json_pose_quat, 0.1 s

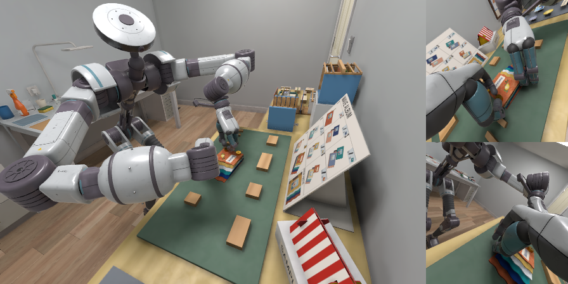R 635 -97 36, -24 34 -91, -51 75 42, 6, tips 19 44 154, 29 71 155, 6 70 155. L 670 15 51, 2 -1 -100, -90 43 -2, 6, tips 28 -39 133, 27 -75 136, 9 -56 79. Camera 1048 -542 506, -54 65 -53, 80 60 -7
{"right": {"position": [0.635, -0.097, 0.036], "rotation": [0.067, 0.288, -0.934, -0.203], "gripper": 0.006, "thumb": [0.019, 0.044, 0.154], "index": [0.029, 0.071, 0.155], "middle": [0.006, 0.070, 0.155]}, "left": {"position": [0.670, 0.015, 0.051], "rotation": [0.004, -0.532, 0.847, -0.010], "gripper": 0.006, "thumb": [0.028, -0.039, 0.133], "index": [0.027, -0.075, 0.136], "middle": [0.009, -0.056, 0.079]}}

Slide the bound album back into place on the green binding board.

{"right": {"thumb": [0.019, 0.044, 0.153], "index": [0.029, 0.070, 0.155]}, "left": {"position": [0.670, 0.015, 0.057], "gripper": 0.013, "thumb": [0.026, -0.033, 0.133], "index": [0.026, -0.082, 0.136], "middle": [0.009, -0.055, 0.085]}}
